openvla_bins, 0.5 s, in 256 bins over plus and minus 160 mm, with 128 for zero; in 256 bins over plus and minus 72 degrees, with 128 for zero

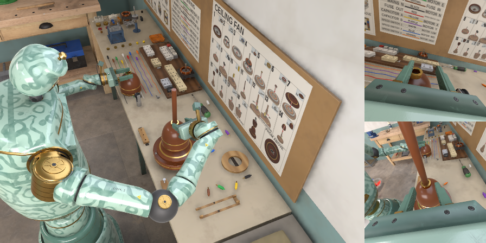R -5 7 1227, -46 -16 88, 85 -37 38, 48. L -284 -259 1674, 93 -27 27, 38 64 -67, 56. Base. Camera 1103, -1 -72 -70

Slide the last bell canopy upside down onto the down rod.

128 128 128 128 128 128 111 128 120 120 128 128 128 130 128 128 128
